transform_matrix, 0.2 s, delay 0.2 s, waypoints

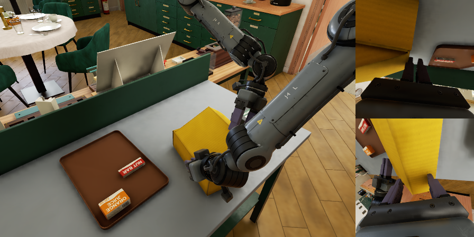R 294 159 153, 51 26 -82, -85 1 -53, 65. L 475 155 82, -1 -74 -67, 100 -2 1, 12. Base. Camera 735 526 628, -38 -68 -63, -87 49 0
right matrix: 0.127 -0.851 0.510 0.294 -0.967 0.009 0.255 0.159 -0.221 -0.525 -0.821 0.153; gripper: 0.065
left matrix: 0.019 1.000 -0.013 0.475 0.669 -0.023 -0.743 0.155 -0.743 0.005 -0.669 0.082; gripper: 0.012
base: 0.000 0.000 0.000

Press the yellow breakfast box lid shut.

right matrix: 0.110 -0.870 0.480 0.304 -0.967 0.017 0.253 0.159 -0.228 -0.492 -0.840 0.149
left matrix: 0.018 1.000 -0.015 0.470 0.670 -0.023 -0.742 0.152 -0.743 0.004 -0.670 0.080
